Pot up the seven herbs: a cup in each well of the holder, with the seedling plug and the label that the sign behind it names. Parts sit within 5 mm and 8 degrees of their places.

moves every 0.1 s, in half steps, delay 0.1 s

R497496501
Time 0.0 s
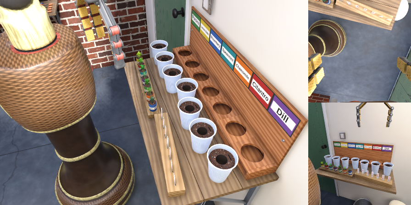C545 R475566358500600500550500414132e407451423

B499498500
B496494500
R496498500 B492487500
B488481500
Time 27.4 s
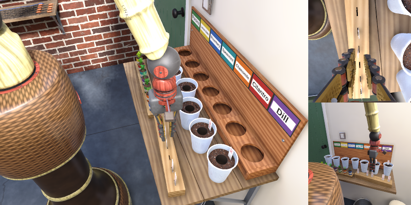C545 R506650366500600500599500514016e458488376

hold
R496514500
R494532501
R494538501
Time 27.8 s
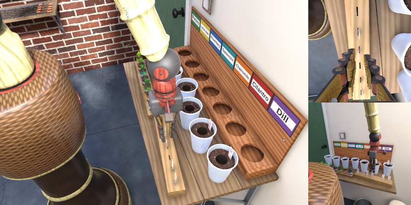C545 R505654366499600500599501514016e460491376

R500528500
R497514501
hold
hold
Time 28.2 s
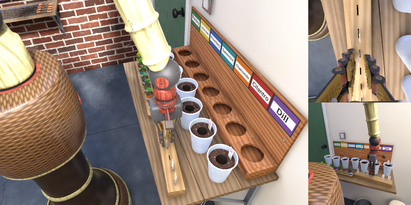C545 R506658366500600500599500514016e462494375

R496496500501500498484
R497498501
R497498501500500500500
hold
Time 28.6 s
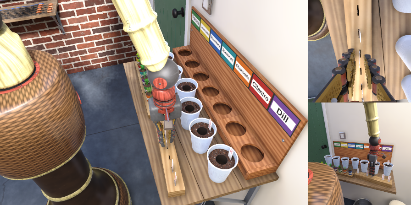C545 R505658366500600500599500514012e462494375

hold
hold
R497496501
hold
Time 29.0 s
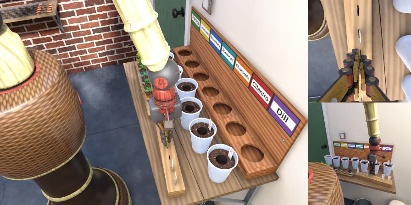C545 R506658366500600500599500514000e462494375

hold
hold
R497476501
R497450501
R499418502
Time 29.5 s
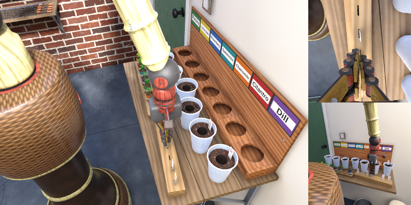C545 R506655366500600500599500514000e460490376

R501404506
R517408525500498500500
R533428545501496503500
R552444564501492503500
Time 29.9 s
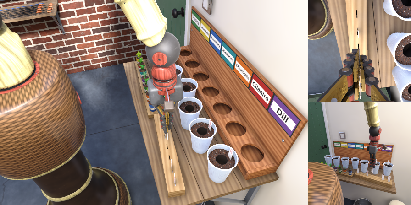C545 R508637369501600500599499515000e452480380

R563454576502492501500
R567462581501492498500
R564468581501492498500
R559482578501492498500
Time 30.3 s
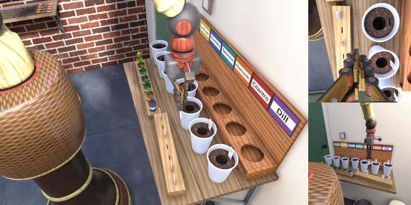C545 R522629384500600499598500520000e455480390

R557496574501492498500
R543508558
R530508538501496498500
R513504517
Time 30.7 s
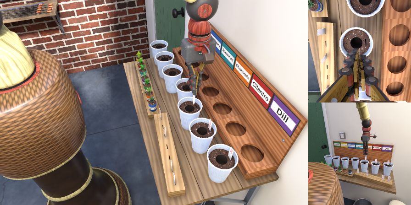C545 R534629398499600499597501525000e461484396

R501498506
hold
hold
hold
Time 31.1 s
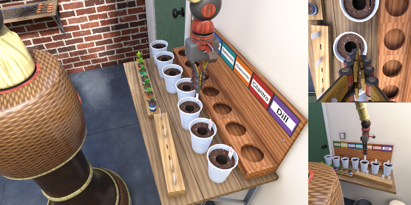C545 R535629399500600500597500526000e461485396

R499502502500498500500
R499506502
R497508501500496500500
R497508501500496500500
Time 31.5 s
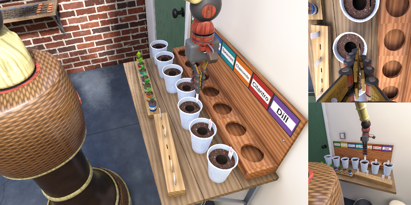C545 R535631400500600500596500527000e462486396

R497508501
R497508501
R497508501
R497508501
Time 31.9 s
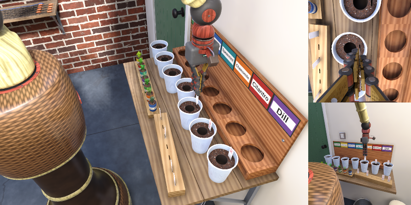C545 R535633400500600500596500528000e464487396

R497508501
R497508501
R497508501
R497508501
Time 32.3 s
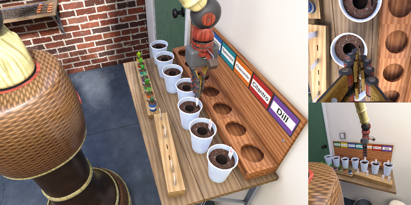C545 R535636400500600500596500528000e465489396

R496508500
R496508500
R497506501
R497506501
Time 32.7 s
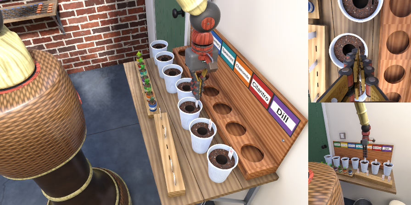C545 R535638399500600500596500528000e466490396

R496508502
R496510502
R497508501
R497508501
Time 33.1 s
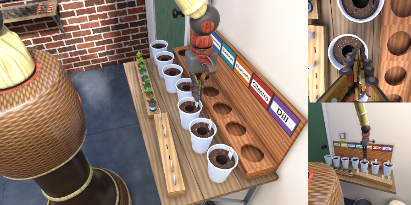C545 R535641400500600500596500528000e467492396

R497508501
R497508501
R497508501
R496506500500500500510
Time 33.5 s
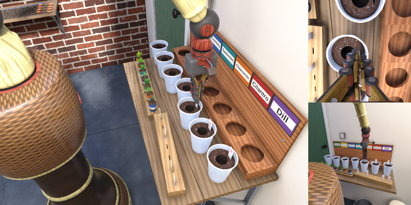C545 R535643400500600500596500528000e468494396

hold
hold
hold
hold
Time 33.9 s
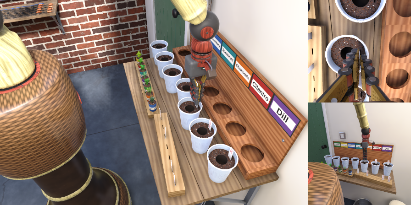C545 R535644400500600500596500528009e468494396

hold
hold
hold
R497474501
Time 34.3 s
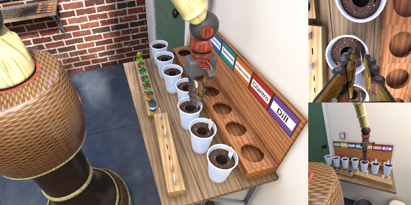C545 R535644400500600500596500528016e468494396

R497452501
R496434495
R490438482
R481462455500502500500
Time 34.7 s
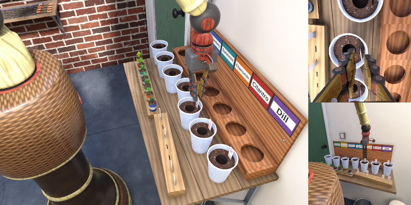C545 R535635399500600500596500528016e463487395

R472494428500504500500
R467518410500506500500
R464524401500506500500
R463526398500506500500
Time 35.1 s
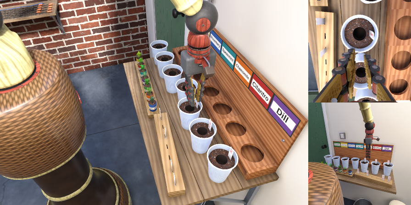C545 R529635383500600500597500525016e461486386

R460526399499506502500
R460526399497506501500
R460528399498506499500
R462526400498506499500
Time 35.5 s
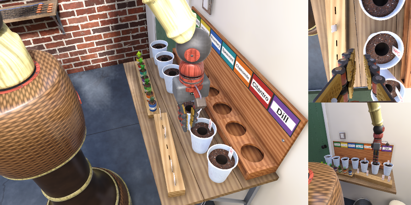C545 R521641361500600501598500521016e460488373

R462526400497506501500
R464526401497506501500
R465524409498506499500
R471518430498506499500
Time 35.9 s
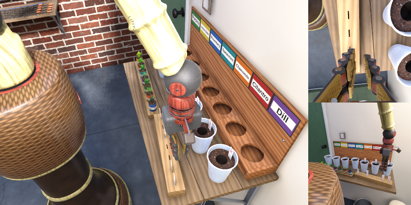C545 R514647340500600501599500516016e459492360

R481510452
R488504478
R494498494
hold
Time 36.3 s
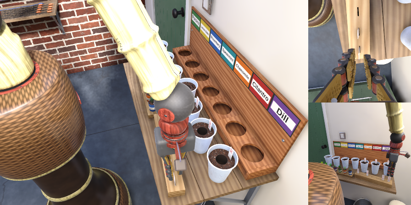C545 R510650331500600500599500514016e458493356

hold
R499514502
R501530503
R499536502
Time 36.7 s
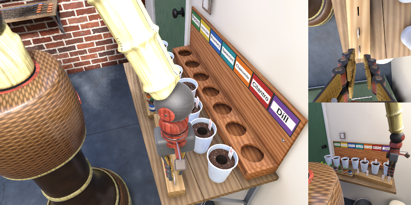C545 R510652332500600500599500514016e460496356

R500528500
R497514501
R496502502
hold
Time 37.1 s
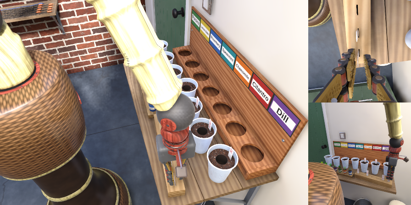C545 R511658331500600500599500514016e461499355

R494496501500500500484
hold
hold
hold
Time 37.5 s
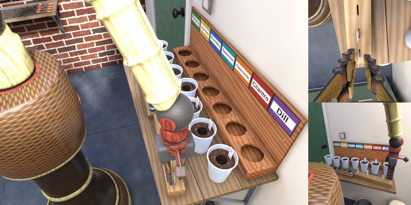C545 R511657332500600500599500514016e461499355

hold
hold
hold
hold
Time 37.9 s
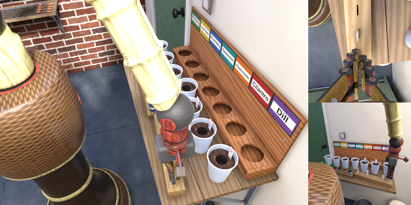C545 R511657332500600500599500514001e461499355

hold
hold
hold
hold
R497476501
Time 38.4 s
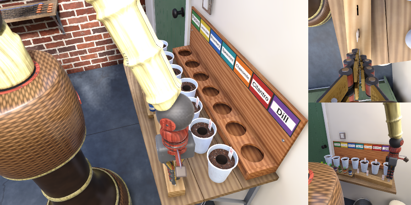C545 R511657332500600500599500514000e461499355

R497452501
R499422502
R498408506
R504414527
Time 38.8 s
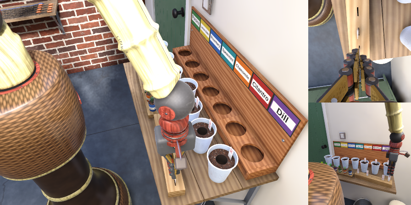C545 R511644332501600500599499514000e455489358

R508436550502498501500
R515458576
R523470595500496500500
R523478605
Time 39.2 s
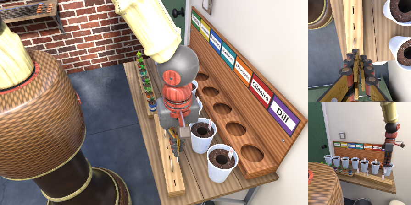C545 R515634347500600499599500516000e453482368

R522478604502496501500
R520478603502496501500
R520478603503496499500
R522480604
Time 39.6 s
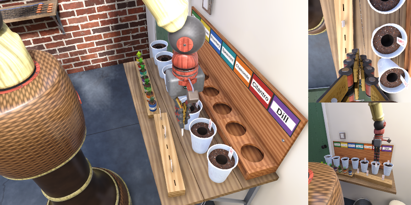C545 R520630369500600499598501519000e454480380

R522480604503496499500
R522484604
R523488605501496498500
R521494606501496498500
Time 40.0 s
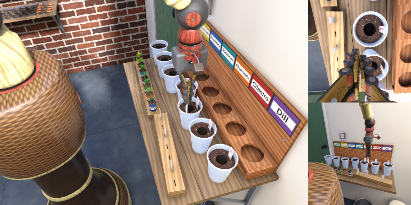C545 R525628391500600499598500521000e456480392

R521496606
R521496606503496499500
R522496604
R520500598502496501500
